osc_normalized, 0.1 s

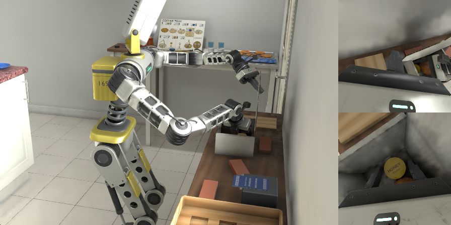R 534 -4 23, 24 53 -81, 91 -41 0, 69. L 612 137 198, 65 -43 -62, -55 -83 0, 0. Base. Camera 448 -1672 732, -14 93 -35, 99 15 2

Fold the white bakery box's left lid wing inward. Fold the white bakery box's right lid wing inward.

[-0.006, 0.001, 0.074, 0.000, 0.000, 0.000, -0.26, 0.000, 0.000, 0.000, 0.000, 0.000, 0.000, 1.00, 0.000, 0.000, 0.000]
